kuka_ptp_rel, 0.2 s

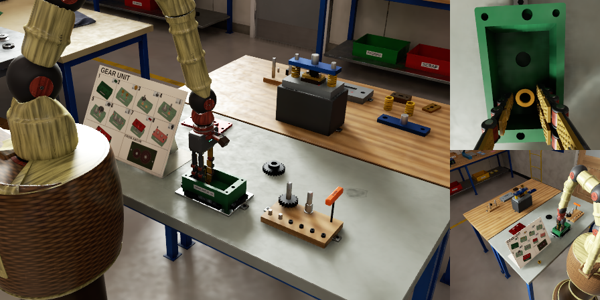R joints 17 25 47 94 1 13 -113, 475 -138 47, 0 0 -100, -100 -8 0, 38. Torso joints 418. Base. Camera -575 -1124 981, 66 56 -50, 65 -76 0

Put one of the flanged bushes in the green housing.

PTP_REL {A1 -0.05, A2 -1.75, A3 -0.48, A4 1.17, A5 -0.04, A6 1.05, A7 0.09}
